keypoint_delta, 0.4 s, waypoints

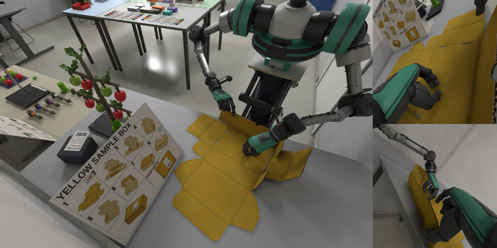R 180 654 630, 21 79 -57, 27 -61 -74, 45, tips 14 6 121, 15 88 122, 6 44 74, -10 40 66, -22 39 60. L 256 702 431, -3 100 0, 99 3 10, 11, tips 16 -38 121, 23 -64 123, 6 -64 123, -10 -40 60, -21 -39 54. Base. Camera 1497, -5 75 66, 100 6 0

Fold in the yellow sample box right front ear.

R493498493501502503505497497t500500500i500500500m500500500l500500500 L503516500522499502491501499t499511503i500495502m500495502r500499501l500499500 B500500500
